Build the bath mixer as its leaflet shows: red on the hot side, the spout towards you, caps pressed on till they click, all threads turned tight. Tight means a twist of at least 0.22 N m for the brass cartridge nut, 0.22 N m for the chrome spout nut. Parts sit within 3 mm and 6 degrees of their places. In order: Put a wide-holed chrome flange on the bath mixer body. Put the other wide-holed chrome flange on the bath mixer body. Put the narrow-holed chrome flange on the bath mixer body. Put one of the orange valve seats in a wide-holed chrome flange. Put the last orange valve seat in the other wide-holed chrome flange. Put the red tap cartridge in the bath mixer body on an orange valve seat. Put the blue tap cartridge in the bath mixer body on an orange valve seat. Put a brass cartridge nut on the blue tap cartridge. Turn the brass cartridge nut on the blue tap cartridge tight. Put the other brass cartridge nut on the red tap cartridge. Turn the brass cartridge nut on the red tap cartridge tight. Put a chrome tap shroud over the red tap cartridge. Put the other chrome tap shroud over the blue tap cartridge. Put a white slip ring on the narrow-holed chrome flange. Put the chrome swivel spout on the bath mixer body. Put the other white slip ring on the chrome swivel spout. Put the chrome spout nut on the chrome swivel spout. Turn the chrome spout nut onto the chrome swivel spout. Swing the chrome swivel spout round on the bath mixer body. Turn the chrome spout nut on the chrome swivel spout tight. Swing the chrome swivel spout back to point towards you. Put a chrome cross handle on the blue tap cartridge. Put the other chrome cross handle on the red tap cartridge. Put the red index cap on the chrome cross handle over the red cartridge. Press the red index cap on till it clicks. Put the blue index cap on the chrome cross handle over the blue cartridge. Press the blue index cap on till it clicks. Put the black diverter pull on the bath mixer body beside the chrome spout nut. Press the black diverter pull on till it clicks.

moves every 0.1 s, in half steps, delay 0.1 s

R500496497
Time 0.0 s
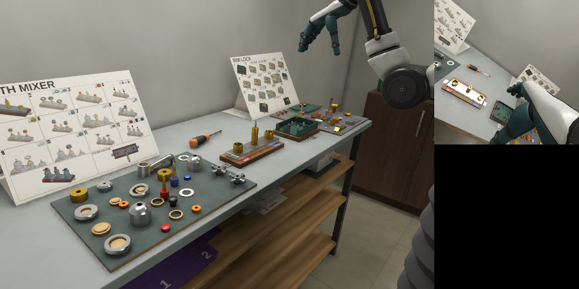C523 R576518481500600500433500574096t515488623i521606624m504606625r487607622l472604602e613532422

B501503502
B503510508
B506520515
B509531523
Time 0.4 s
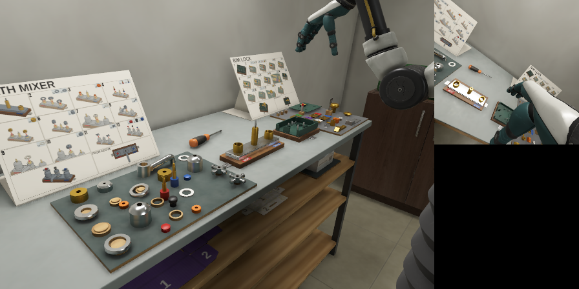C523 R572518480500600500432500573096t515488623i521606624m504606625r487607622l472604602e610532421

B512540529
B514548535
B515555541
B516559544
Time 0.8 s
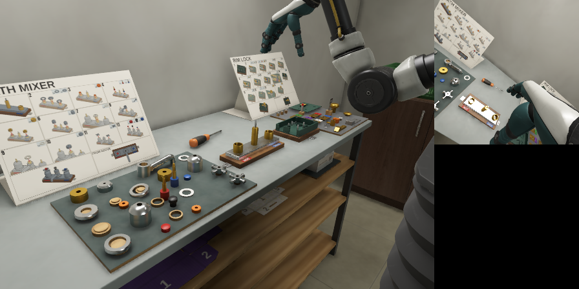C523 R540518464500600500425500566096t515488623i521606624m504606625r487607622l472604602e587532411

B517562546
R506496497 B517564548
B517564548
B517562547
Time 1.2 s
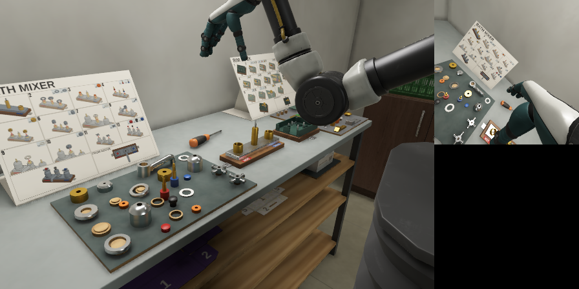C523 R498518437500600500416500555096t515488623i521606624m504606625r487607622l472604602e553532392

B516559544
B515553540
B513546534
B511538529
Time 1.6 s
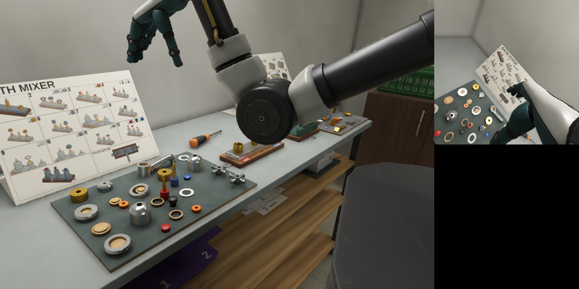C523 R463518407500600500410500544096t515488623i521606624m504606625r487607622l472604602e523532369

B508529522
B505519515
B503510507
hold
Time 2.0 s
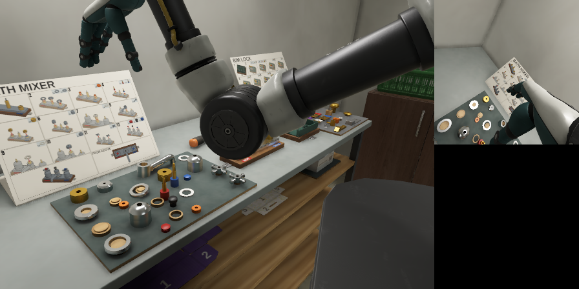C523 R449518391500600500408500538096t515488623i521606624m504606625r487607622l472604602e509532356

hold
hold
hold
hold
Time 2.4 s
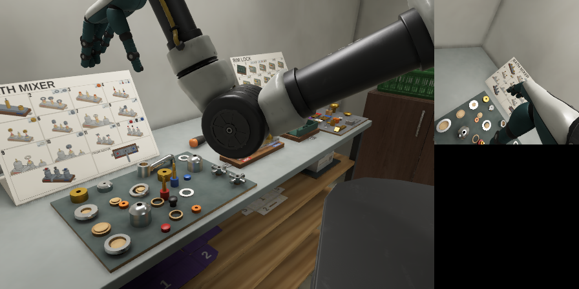C523 R450518393500600500408500538096t515488623i521606624m504606625r487607622l472604602e508532355

hold
hold
hold
hold
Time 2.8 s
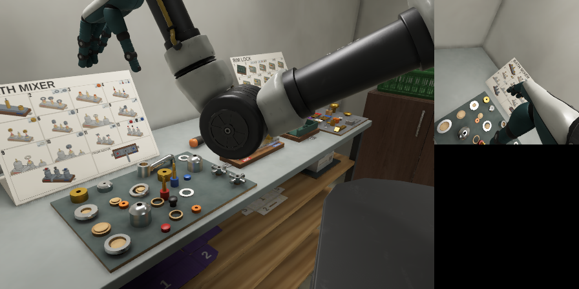C523 R449518392500600500408500538096t515488623i521606624m504606625r487607622l472604602e508532355

R500504497e501508501
R500520494e499524501
R500538494e497542503
R500548497e499552504
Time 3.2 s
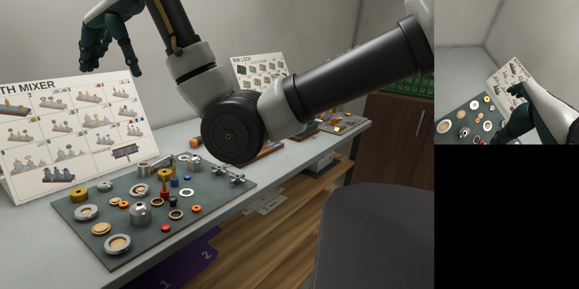C523 R449521392500600500408500538096t515488623i521606624m504606625r487607622l472604602e508534354

R499546499e499550504
R499542499500500500500e497546506
R500528497e494532506
hold
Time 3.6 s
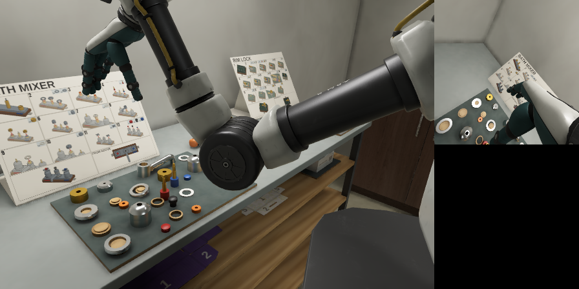C523 R448532392500600500408501538096t515488623i521606624m504606625r487607622l472604602e508545355

hold
hold
hold
hold
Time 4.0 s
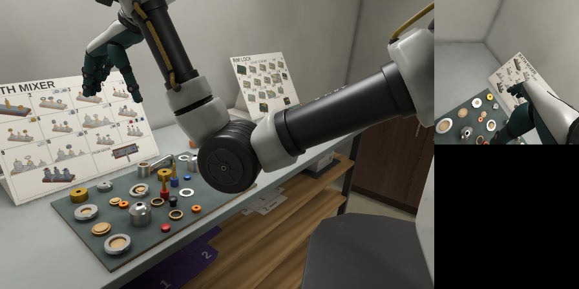C523 R449532392500600500408500538096t515488623i521606624m504606625r487607622l472604602e507546355

R501500499
R503504500500498500500
R508512503500492500500
R514522506501486501500
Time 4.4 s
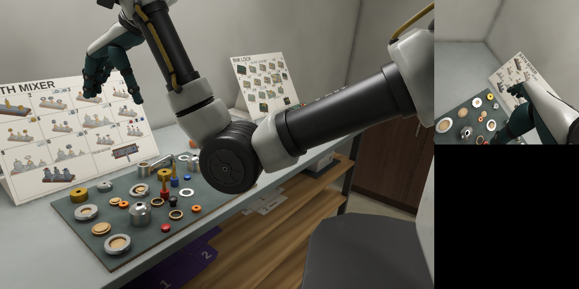C523 R449533393500600500407501537096t515488623i521606624m504606625r487607622l472604602e508547355

R521532507500480503500
R527540504500474503500
R534542500503470503500
R541544493503466503500
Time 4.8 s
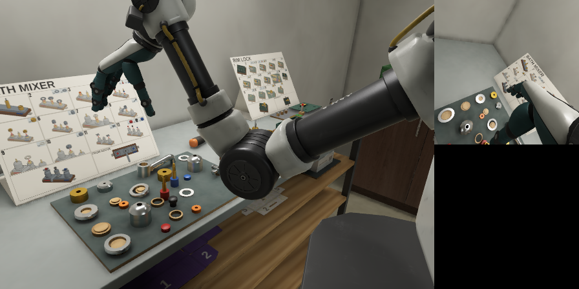C523 R453541394499600500402499521096t515488623i521606624m504606625r487607622l472604602e516553361

R545544486501462501500
R547540479500462500500
R547536473499464499500
R544530467499466499500
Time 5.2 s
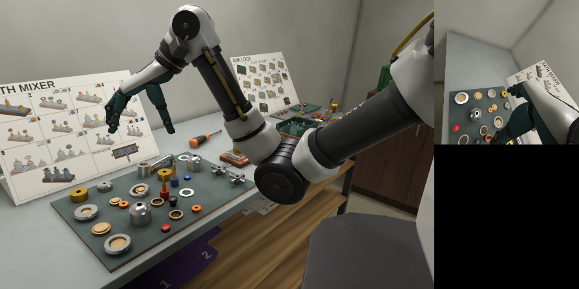C523 R463551391498600501400498495096t515488623i521606624m504606625r487607622l472604602e532561369

R540526469500470497500
R531518474499478496500
R521510482497486497500
R510502490
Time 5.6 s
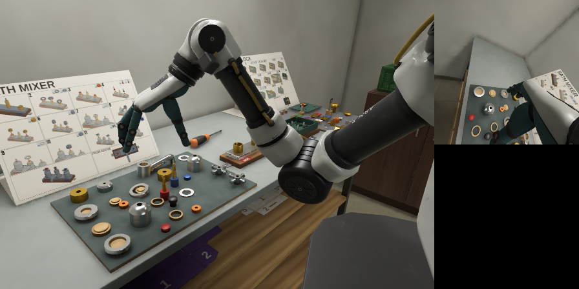C523 R470556386500600500403500475096t515488623i521606624m504606625r487607622l472604602e544564374

R504500496500498500500
R500496497
R500496497
hold
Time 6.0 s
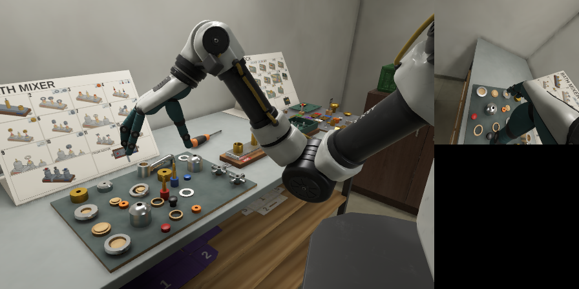C523 R471556385500600500404500473096t515488623i521606624m504606625r487607622l472604602e546564375

hold
hold
R500494494
hold
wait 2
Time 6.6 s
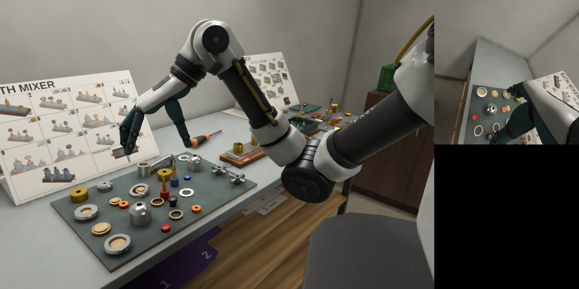C523 R471556385500600500404500473096t515488623i521606624m504606625r487607622l472604602e546564375

hold
Rr500498500
Ri501500500m501500500r500475500l501490505
Ri502500500m502500500r501445484l504460505
Ri502500500r502441459l507438483
Rr502462446l506448457
